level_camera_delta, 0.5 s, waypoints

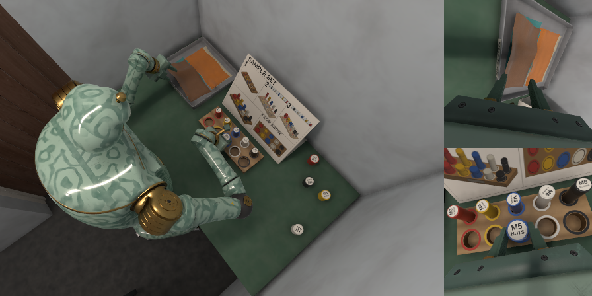R 5 1099 444, 43 82 36, 66 -1 -76, 41. L -254 1025 745, 41 85 31, 69 -52 50, 45. Base. Camera 1164, -1 94 34, 100 1 0

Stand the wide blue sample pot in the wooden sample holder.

R500503499500500500496 L500500500 B500500500
